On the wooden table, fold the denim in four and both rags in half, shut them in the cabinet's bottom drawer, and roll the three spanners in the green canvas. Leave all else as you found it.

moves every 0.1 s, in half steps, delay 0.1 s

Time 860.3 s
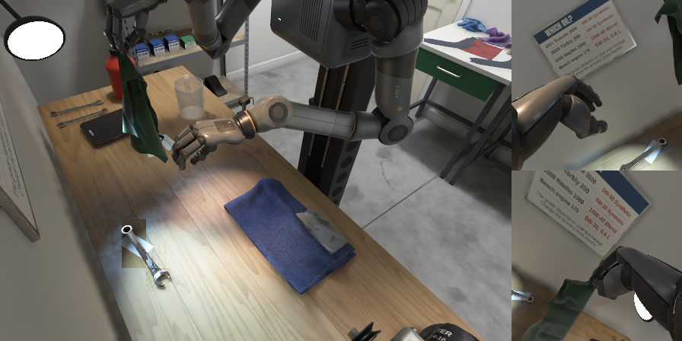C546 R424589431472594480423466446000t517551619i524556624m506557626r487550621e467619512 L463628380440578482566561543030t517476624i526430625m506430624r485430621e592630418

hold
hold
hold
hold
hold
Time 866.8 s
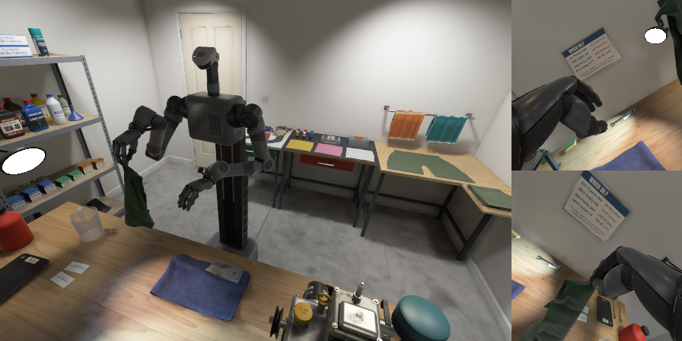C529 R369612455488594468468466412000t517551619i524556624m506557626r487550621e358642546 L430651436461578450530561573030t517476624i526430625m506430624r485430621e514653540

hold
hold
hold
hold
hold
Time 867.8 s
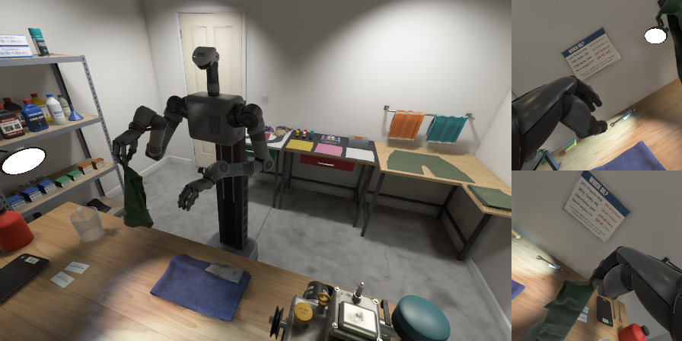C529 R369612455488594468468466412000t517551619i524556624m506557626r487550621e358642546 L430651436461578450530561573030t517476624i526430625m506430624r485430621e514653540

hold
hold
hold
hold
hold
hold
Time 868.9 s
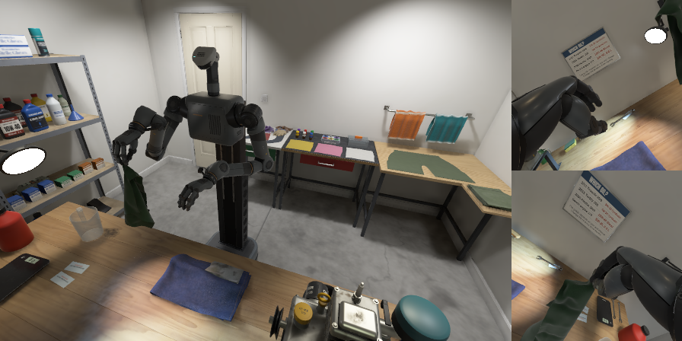C529 R369612455488594468468466412000t517551619i524556624m506557626r487550621e358642546 L431650435462578450529561573030t517476624i526430625m506430624r485430621e514653541

L589470471503474494500
L589470469503474494500
L587470470503474492500
L587470470503474492500
L585472470503474494500e509500481
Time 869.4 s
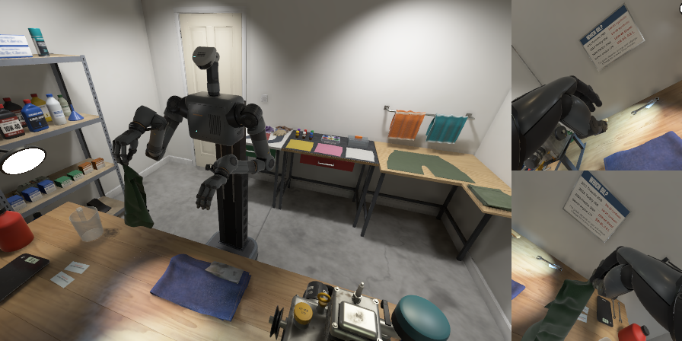C529 R369612456488594468468466412000t517551619i524556624m506557626r487550621e358642546 L455643427479581446515557581030t517476624i526430625m506430624r485430621e516652540

L584470468503474494500e511500474
L586470468505474491500
L587470470503474492500
L587472470503474494500
L587470472503474494500
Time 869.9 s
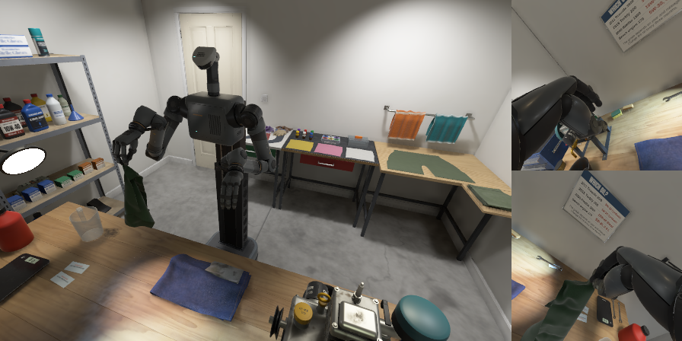C529 R369612455488594468468466412000t517551619i524556624m506557626r487550621e358642546 L477636419496584446500554584030t517476624i526430625m506430624r485430621e518652534

L591472487503474495500
L595476503502476498500e516494500
L598476510502476500500e519492507
L600476510502476500500e517492504
L598476508502476500500e514494500
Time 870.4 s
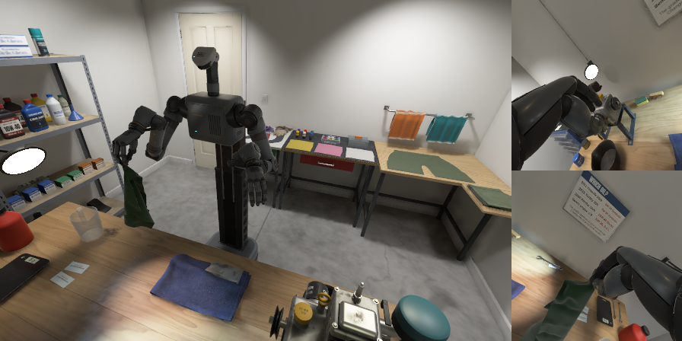C529 R369612455488594468468466412000t517551619i524556624m506557626r487550621e358642546 L506628417511586450480552583030t517476624i526430625m506430624r485430621e522651531

L596478509502476500500e516496496
L596476509502478500500e515494494
L598476508502478500500e517492490
L598476510502476500500e518492487
L600476510502476500500e518490483
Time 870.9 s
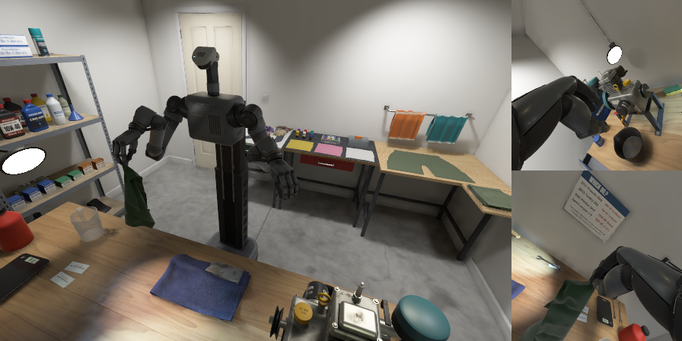C529 R369612455488594468468466412000t517551619i524556624m506557626r487550621e358642546 L530623419520587454465550579030t517476624i526430625m506430624r485430621e525649529

L600476508502476502500e520488481
L598476508502476502500e521488479
L598476508502476500500e523486479
L598476508502476500500e523484477
L598476508502476500500e525482476
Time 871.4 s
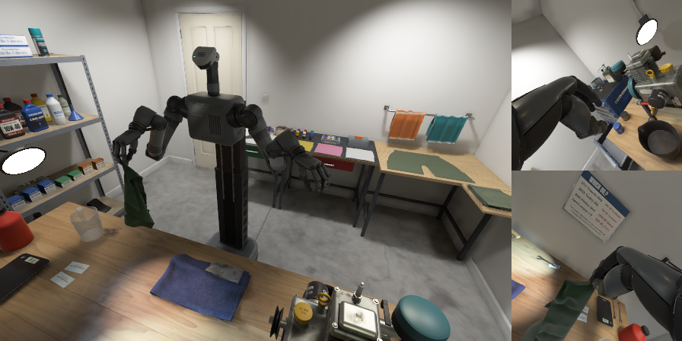C529 R369612455488594468468466412000t517551619i524556624m506557626r487550621e358642546 L558616422528588462447548570030t517476624i526430625m506430624r485430621e531646524

L592478509502478500500
L557486506500486500500
hold
L500498500
L496498501500500498500
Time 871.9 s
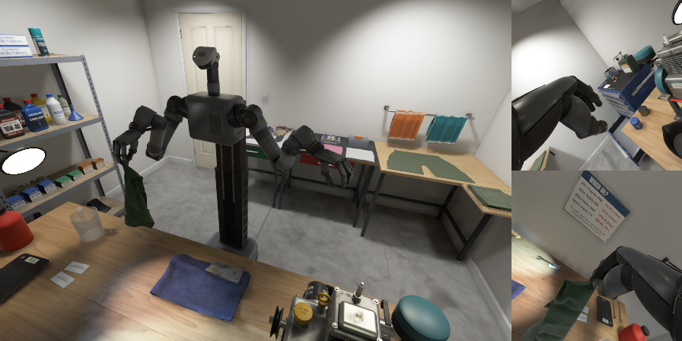C529 R369612455488594468468466412000t517551619i524556624m506557626r487550621e358642546 L577612423532589467437546562030t517476624i526430625m506430624r485430621e535642519

hold
hold
hold
hold
hold
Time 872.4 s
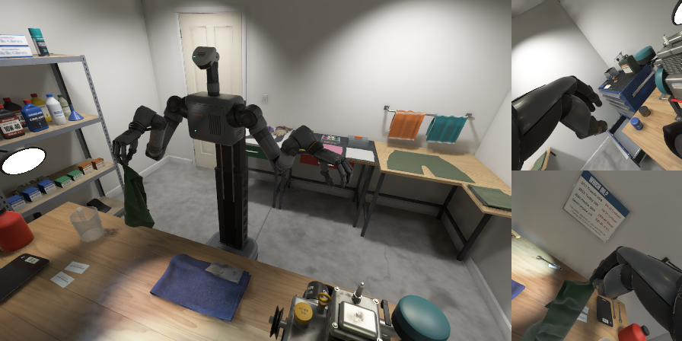C529 R369612455488594468468466412000t517551619i524556624m506557626r487550621e358642546 L576612423533588467437547562030t517476624i526430625m506430624r485430621e535642519

hold
hold
hold
hold
L531492534500490500500
L562482566500480500500
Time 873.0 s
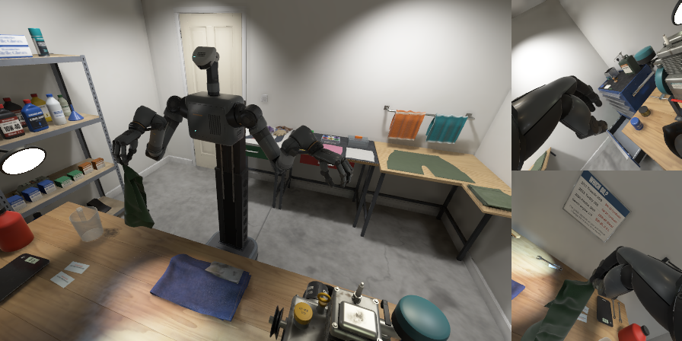C529 R369612455488594468468466412000t517551619i524556624m506557626r487550621e358642546 L577612424533588467437547562030t517476624i526430625m506430624r485430621e535642520

L572478581500478502500
L574480583502478502500e517492524
L574480581502476502500e519490524
L571478577500476502500e517490518
L569478575502476500500
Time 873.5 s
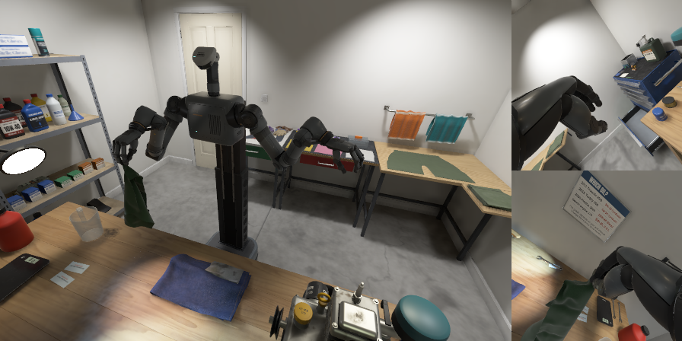C529 R369612456488594468468466412000t517551619i524556624m506557626r487550621e358642546 L595607444538589475425546549030t517476624i526430625m506430624r485430621e539641525

L571480577502476500500
L572480579502478502500
L572480579500478502500
L574478579500476500500e523480517
L572480579502476500500e525476519
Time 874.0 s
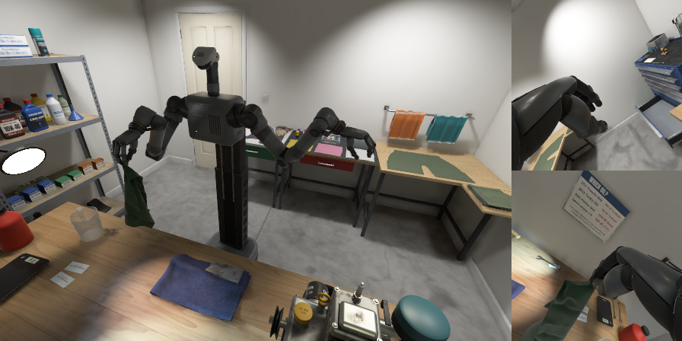C529 R369612455488594468468466412000t517551619i524556624m506557626r487550621e358642546 L615601465541590484416544532030t517476624i526430625m506430624r485430621e543638528

L572480579502476500500e524476515
L572478579502476500500e524474513
L571478577502478500500e526472511
L568480579500478500500e524472513
L548482584500476500500
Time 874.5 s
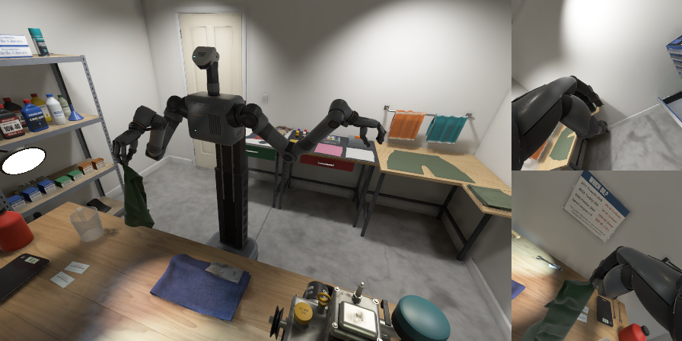C529 R369612455488594468468466412000t517551619i524556624m506557626r487550621e358642546 L635596487543590494411543513030t517476624i526430625m506430624r485430621e550631532

L524484587500476500500
L512486589500476498500
L511486591502476498500
L513486591502476500500
L513486591500478500500e506488529
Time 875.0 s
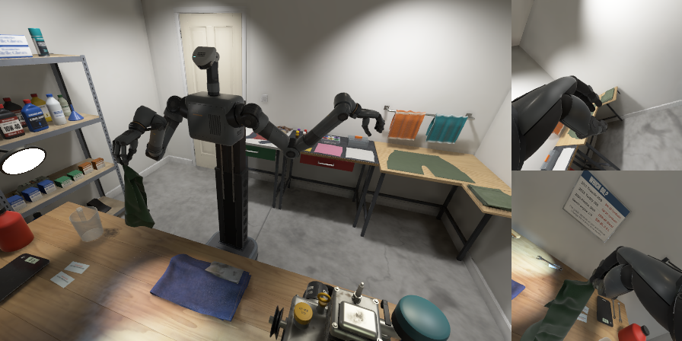C529 R369612455488594468468466412000t517551619i524556624m506557626r487550621e358642546 L643591514543590505410543491030t517476624i526430625m506430624r485430621e552627538

L515486591500478500500
L515488593500476500500
L512486589500476500500
L512486583502478500500
L507490551502486500500
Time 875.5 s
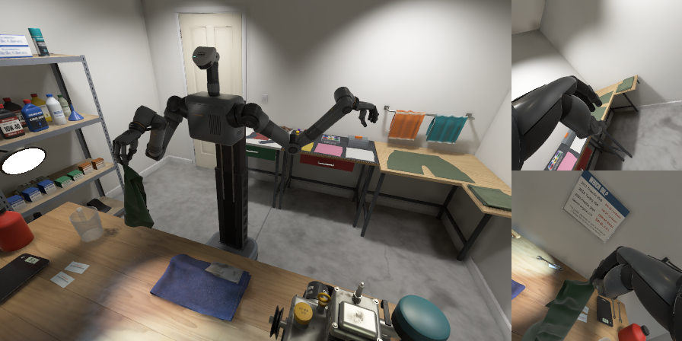C529 R369612456488594468468466412000t517551619i524556624m506557626r487550621e358642546 L647588537541591512413542474030t517476624i526430625m506430624r485430621e554624544

hold
L500500500
hold
hold
hold
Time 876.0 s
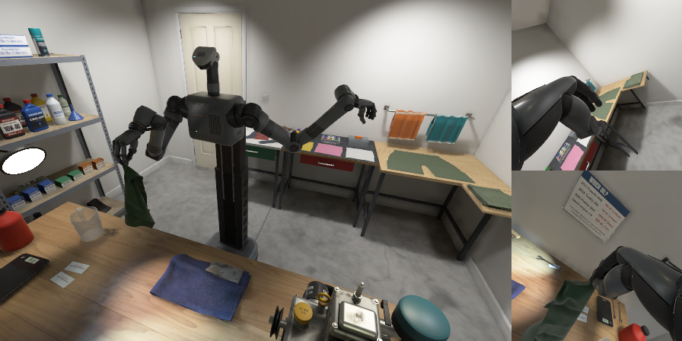C529 R369612455488594468468466412000t517551619i524556624m506557626r487550621e358642546 L648587543540590516415543469030t517476624i526430625m506430624r485430621e554623545

L498500500
hold
hold
hold
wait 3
L499500518507490509500
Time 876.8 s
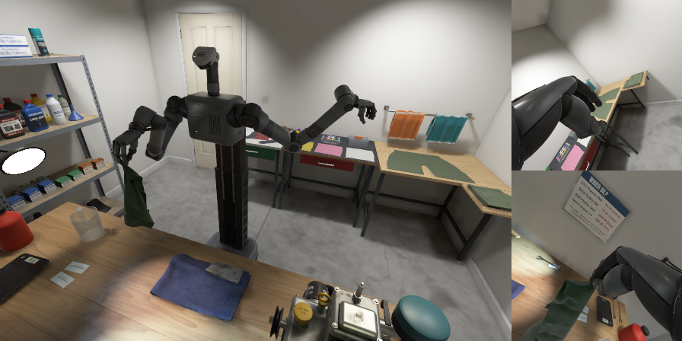C529 R369612455488594468468466412000t517551619i524556624m506557626r487550621e358642546 L648587543540590516415543469030t517476624i526430625m506430624r485430621e554623545

L497500537512480516500
L496500543515478518500
L496500543517476520500
L496500543517476520500e517462520
L496500543515476520500
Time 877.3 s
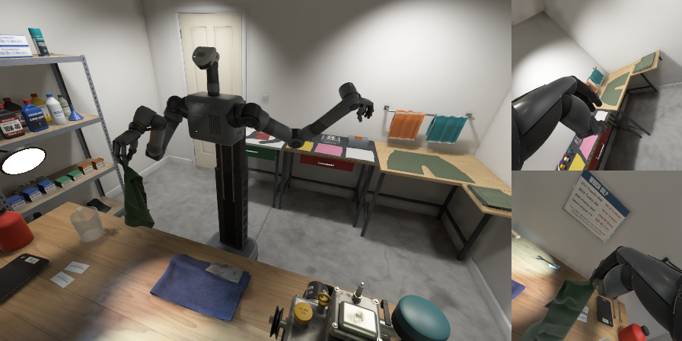C529 R369612456488594468468466412000t517551619i524556624m506557626r487550621e358642546 L647587552524592531416535459030t517476624i526430625m506430624r485430621e558617548

L496500543515478520500
L496500541517478520500
L496500543517476520500
L498502543517476520500e514468496
L498502543517478520500e512474486
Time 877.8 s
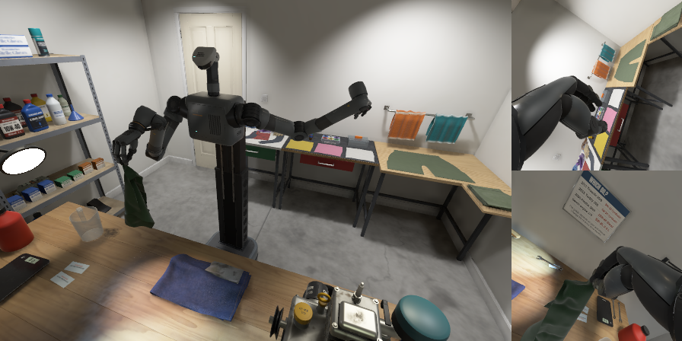C529 R369612455488594468468466412000t517551619i524556624m506557626r487550621e358642546 L644587565497588547420527446030t517476624i526430625m506430624r485430621e561607551

L498502543515478520500e512474482
L496502545515476520500e512472482
L496502545517476518500e512472482
L498502545517478518500e512470482
L498502545517478520500e510464482
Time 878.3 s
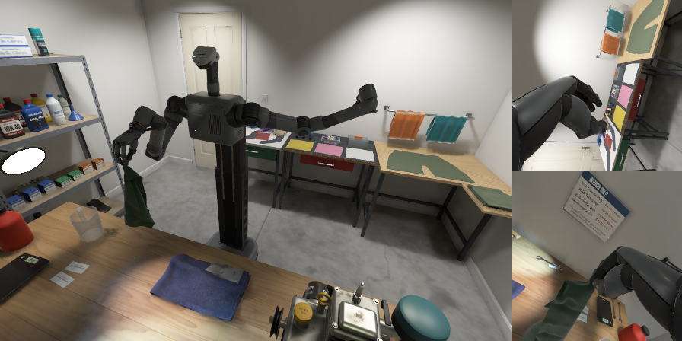C529 R369612455488594468468466412000t517551619i524556624m506557626r487550621e358642546 L643587578468576556431522431030t517476624i526430625m506430624r485430621e565597546

L496504545517478520500e513458480
L498502541515478518500
L498502527510486511500
hold
hold
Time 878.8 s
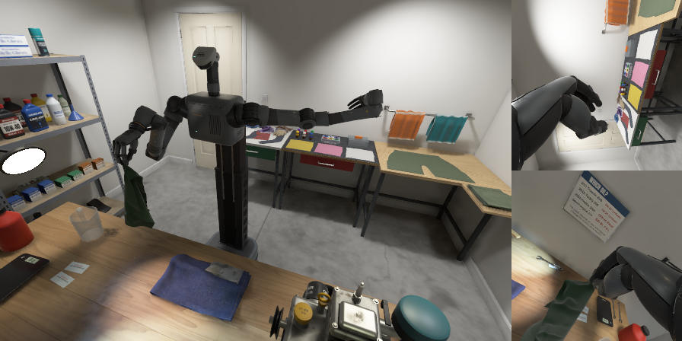C529 R369612456488594468468466412000t517551619i524556624m506557626r487550621e358642546 L641587588447563557441521422030t517476624i526430625m506430624r485430621e567588542

hold
L501500480493510493500
L505500461486520484500
L504498455483524480500
L502496455483524480500
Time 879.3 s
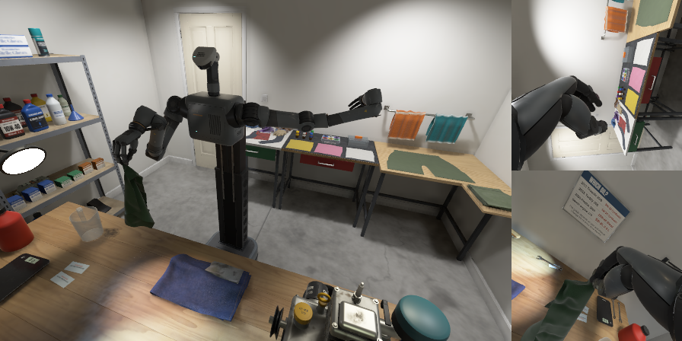C529 R369612456488594468468466412000t517551619i524556624m506557626r487550621e358642546 L642587584456569558436521426030t517476624i526430625m506430624r485430621e566594543

L502496455483524480500
L502498455483524480500
L502498457485522480500
L504498457485522480500
L504498457483522482500
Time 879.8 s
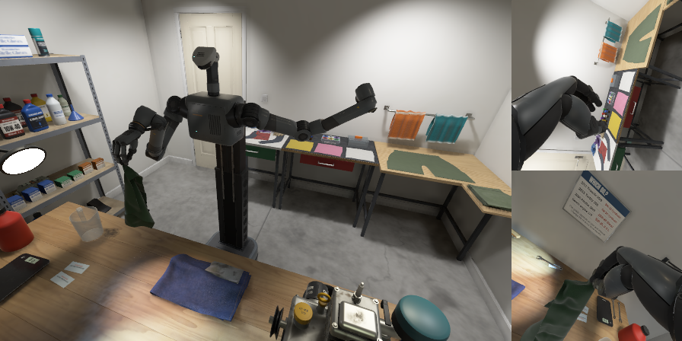C529 R369612456488594468468466412000t517551619i524556624m506557626r487550621e358642546 L644587570486584552424525440030t517476624i526430625m506430624r485430621e563608541

L502498457483522482500
L502500457483524480500
L502500457483524480500
L504500459483522480500
L504498459483522480500
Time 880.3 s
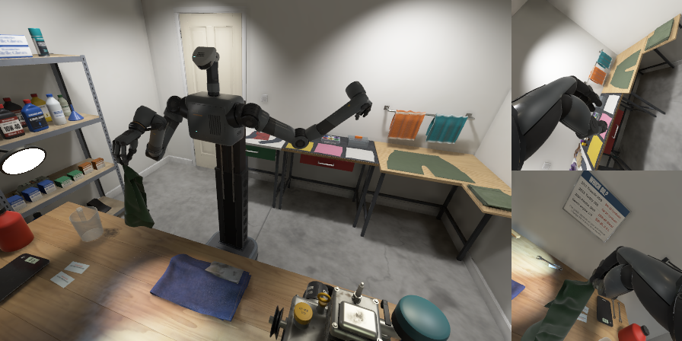C529 R369612455488594468468466412000t517551619i524556624m506557626r487550621e358642546 L646587559510591540417530452030t517476624i526430625m506430624r485430621e560615537

L504500457483524480500
L504500457485524480500
L504500459485524480500
L502502457483524482500
L495506438488522490500
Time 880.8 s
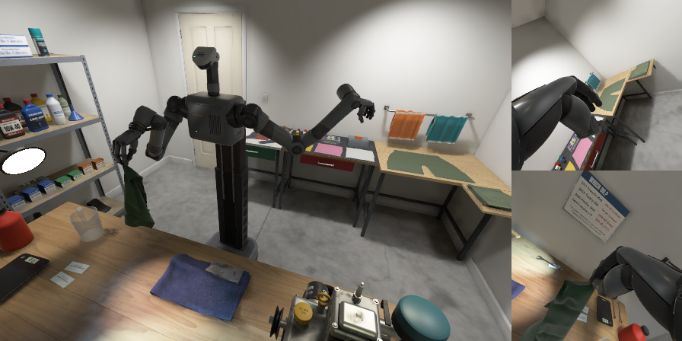C529 R369612455488594468468466412000t517551619i524556624m506557626r487550621e358642546 L648587546534591521415540466030t517476624i526430625m506430624r485430621e556622531

L489512419497522496500
L487514409500524500500
L487514409500524500500
L486514411500522500500e487514482
L486514411500522500500e488512484
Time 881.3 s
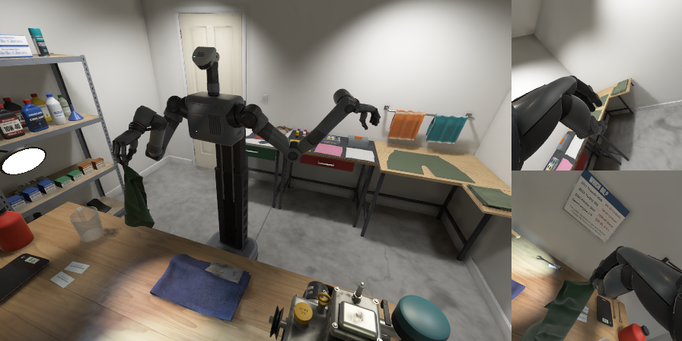C529 R369612455488594468468466412000t517551619i524556624m506557626r487550621e358642546 L645590525542590508411543483030t517476624i526430625m506430624r485430621e552628524

L486512411498522500500
L488514411498524500500
L487514409500524500500
L488512415500522502500
L493506449500514500500
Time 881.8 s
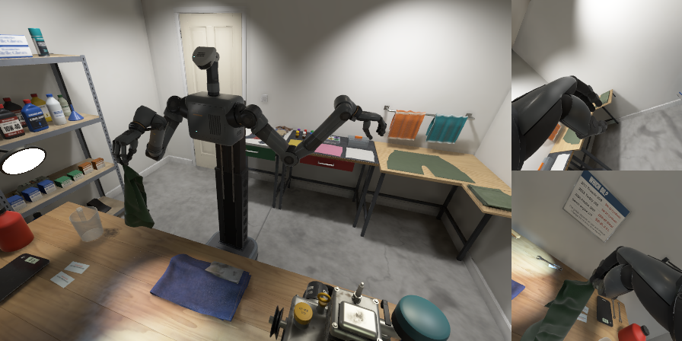C529 R369612456488594468468466412000t517551619i524556624m506557626r487550621e358642546 L642594500543590499410543503030t517476624i526430625m506430624r485430621e548631518

L498502484
hold
hold
hold
hold
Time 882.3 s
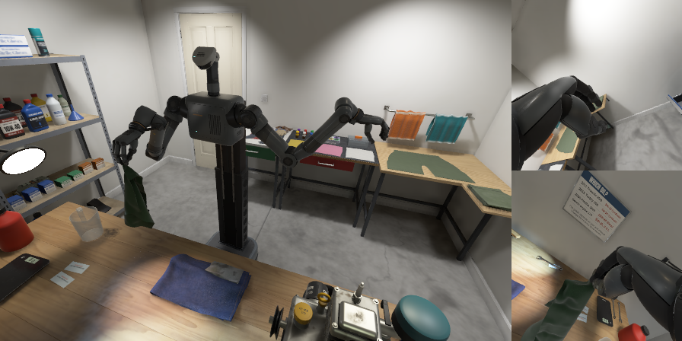C529 R369612456488594468468466412000t517551619i524556624m506557626r487550621e358642546 L641595493543590497410543508030t517476624i526430625m506430624r485430621e547631517

hold
hold
hold
L466508470500510502500
L433516437500522502500e471528492
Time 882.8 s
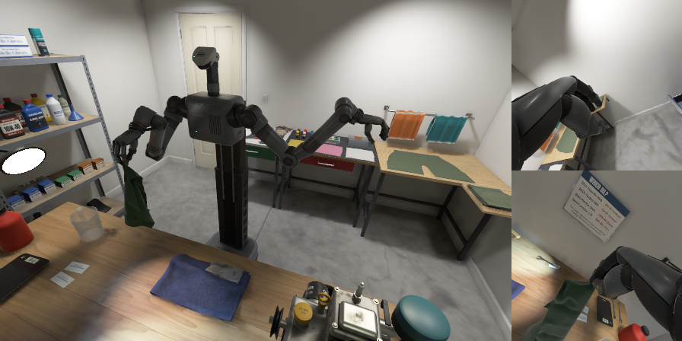C529 R369612455488594468468466412000t517551619i524556624m506557626r487550621e358642546 L641595493543590497410543508030t517476624i526430625m506430624r485430621e547631517

L418520421500526500500e462532491
L418520419500526500500e462530489
L420520422500526500500
L421520424498526502500
L423520426498526502500
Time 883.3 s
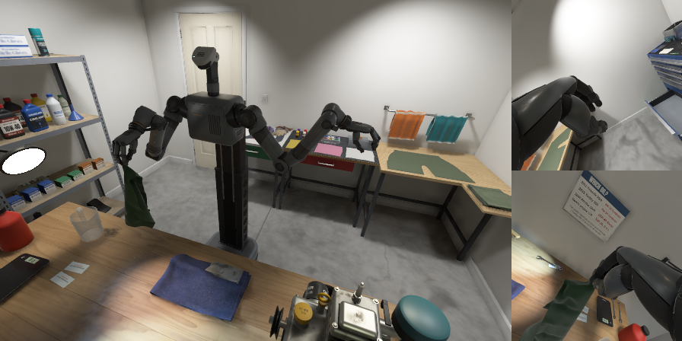C529 R369612455488594468468466412000t517551619i524556624m506557626r487550621e358642546 L620600473541590488414543528030t517476624i526430625m506430624r485430621e538639514

L423520424500526502500
L420520422500526502500
L420520422500526502500e471516494
L423520424500526500500
L423518426500526500500
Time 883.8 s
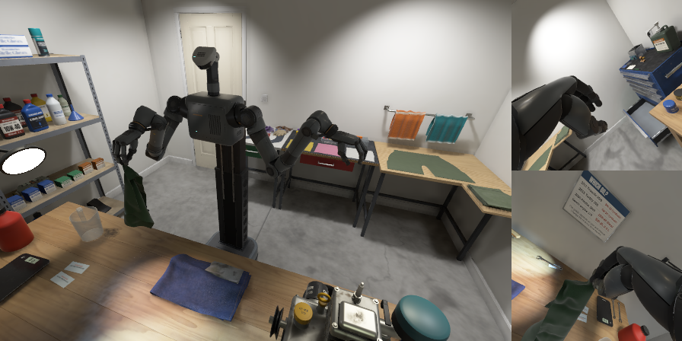C529 R369612455488594468468466412000t517551619i524556624m506557626r487550621e358642546 L599605452536591478423542548030t517476624i526430625m506430624r485430621e528645511

L423518424498526502500
L425520424498526502500
L422520422500526502500
L419520428500528502500
L415522453499528506500
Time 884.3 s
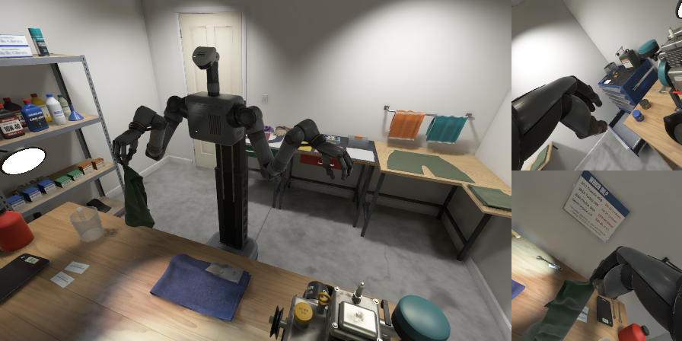C529 R369612455488594468468466412000t517551619i524556624m506557626r487550621e358642546 L577610431529591470436542565030t517476624i526430625m506430624r485430621e521647507

L408522479497530510500
L404520491497530510500e469516521
L404520495499530510500
L404522493500530512500
L404524491500530512500
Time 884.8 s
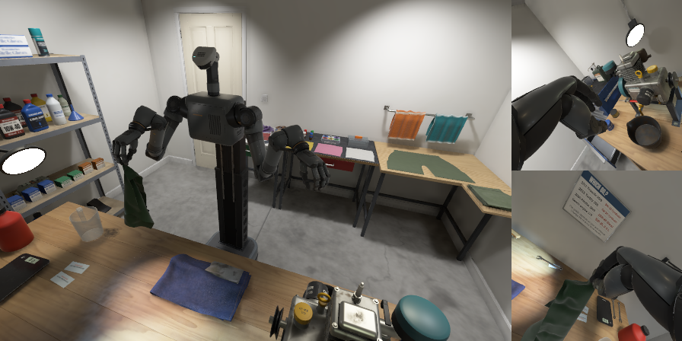C529 R369612456488594468468466412000t517551619i524556624m506557626r487550621e358642546 L548617423511592463455538581030t517476624i526430625m506430624r485430621e510652511

L404524489500532512500e494508531
L406522489500530512500e524504541
L404524491500530512500e521502537
L404524491500530512500e519500532
L404522489500530514500e518498526
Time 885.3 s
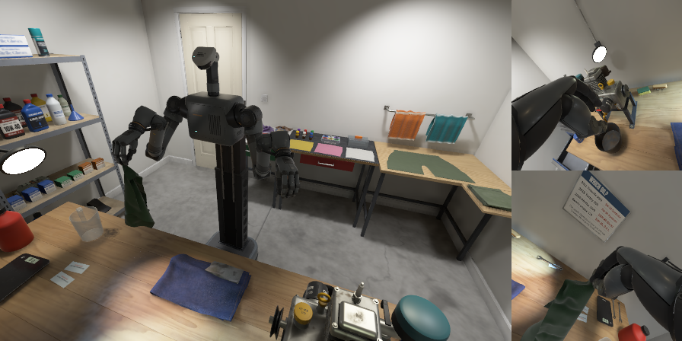C529 R369612456488594468468466412000t517551619i524556624m506557626r487550621e358642546 L521623420490592462476535591030t517476624i526430625m506430624r485430621e512653521

L404524489500532512500
L404524489500532512500
L403524487500530512500e501500506
L403522487500530512500e515496504
L406524493500530512500e502500502
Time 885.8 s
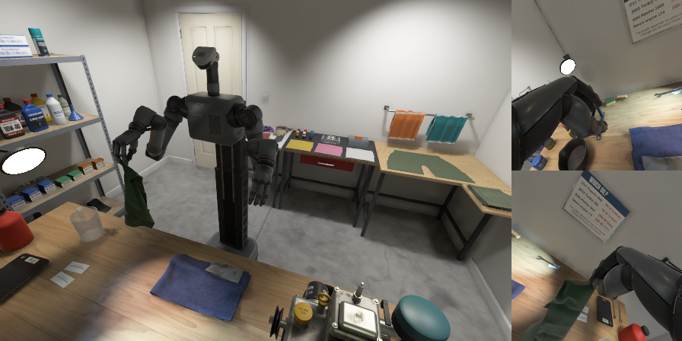C529 R369612455488594468468466412000t517551619i524556624m506557626r487550621e358642546 L496629418472590467497533594030t517476624i526430625m506430624r485430621e512654523

L408524505502524518500e489504506
L408524519507520521500e496504513
L409524527511518521500e502500516
L409522527511518521500e496502513
L411524527511518521500e505498509
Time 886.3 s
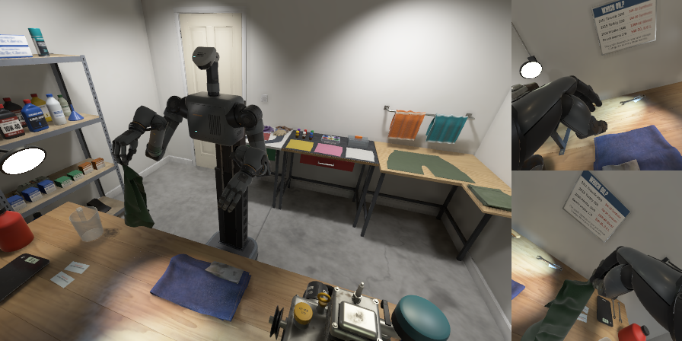C529 R369612455488594468468466412000t517551619i524556624m506557626r487550621e358642546 L470635421452585480513530595030t517476624i526430625m506430624r485430621e512654525

L411524527511518521500e503500510
L411524527511516521500e491504507
L409524527511516521500e500502502
L407526527509518521500e500500498
L409526527509518521500
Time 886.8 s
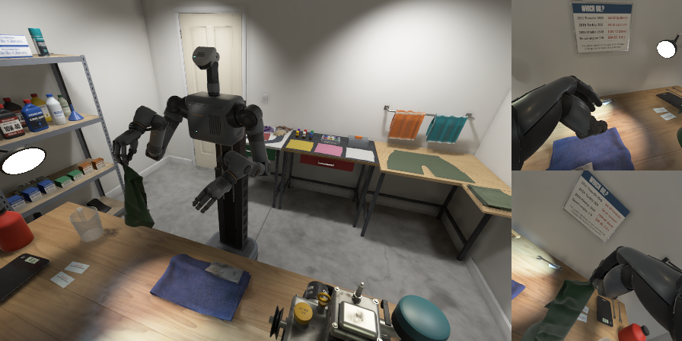C529 R369612455488594468468466412000t517551619i524556624m506557626r487550621e358642546 L444642429434575497523523594030t517476624i526430625m506430624r485430621e511654527

L409524525511518521500e487502492
L415522524511516521500e500498484
L448516515506510513500
L485506506
hold
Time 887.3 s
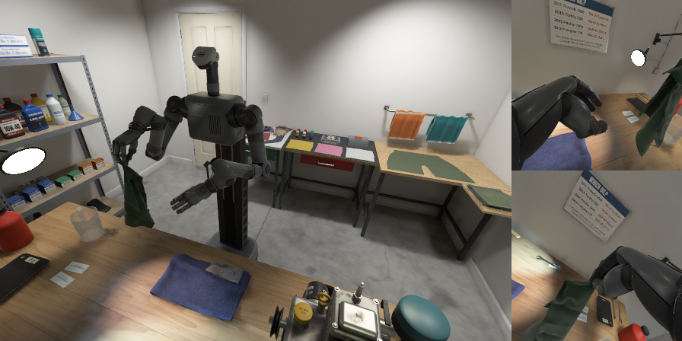C529 R369612455488594468468466412000t517551619i524556624m506557626r487550621e358642546 L422647436423563514533520592030t517476624i526430625m506430624r485430621e509654525

L502498500
hold
hold
hold
hold
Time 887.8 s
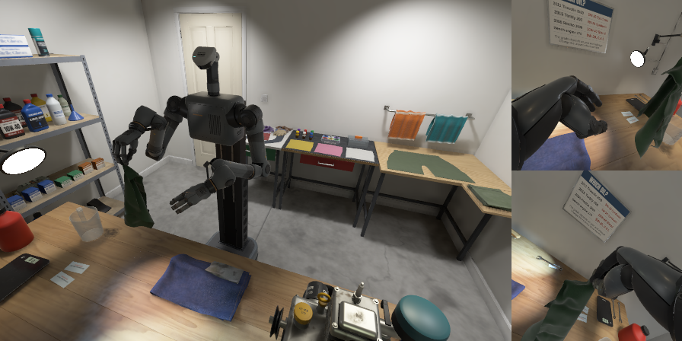C529 R369612456488594468468466412000t517551619i524556624m506557626r487550621e358642546 L422647436423563514533521592030t517476624i526430625m506430624r485430621e509654525

hold
L483508506505496509500t500498500i500501500m500501500r500501500
L465518513511492519500i500502500r500502500e485504524
L458522516513490522500e493502523
L458520516514490524500m500501500e497502519
